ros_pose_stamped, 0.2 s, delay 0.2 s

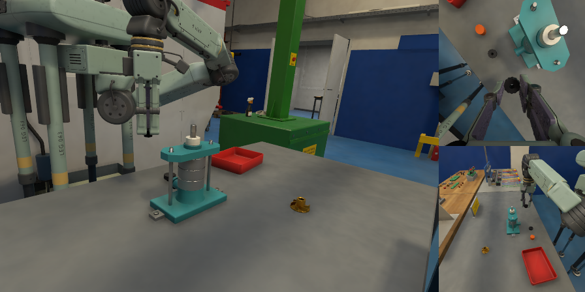R 518 -168 166, 1 0 -100, 70 -71 0, 30. Base. Camera 899 -559 273, -44 86 -27, 88 47 7
pose: {position: {x: 0.5180, y: -0.1676, z: 0.1662}, orientation: {x: 0.925, y: 0.379, z: 0.002, w: 0.002}}
gripper: {position: 0.0295}
base: {forward: 0.0000, left: 0.0000, turn_left: 0.000}

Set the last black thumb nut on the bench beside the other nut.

pose: {position: {x: 0.4939, y: -0.1589, z: 0.1008}, orientation: {x: 0.973, y: 0.233, z: 0.002, w: 0.001}}
gripper: {position: 0.0000}
base: {forward: -0.0001, left: 0.0000, turn_left: 0.000}
